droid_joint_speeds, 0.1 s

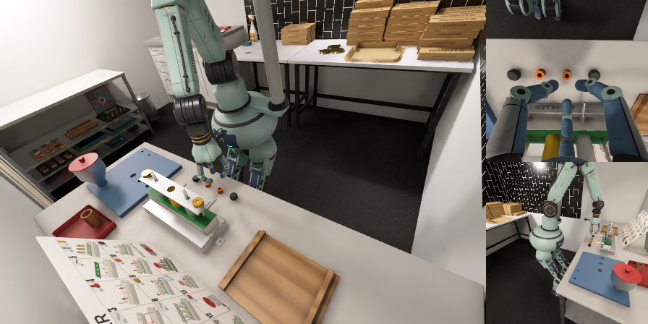R joints -32 20 126 -9 28 -23, 308 205 890, -1 0 -100, 45 89 0, 32, tips 0 -24 147, 21 12 147, -21 12 146. Torso joints 270. Base. Camera 616 687 1397, -52 -56 -65, -62 77 -17

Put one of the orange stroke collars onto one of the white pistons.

[0.02, 0.20, 0.00, -0.07, -0.20, 0.06, 0.77, 0.000, 0.000, 0.000, 0.000, 0.000, 0.000, 0.000, 0.000, 0.000, 0.000, 0.000, 0.000, 0.00]
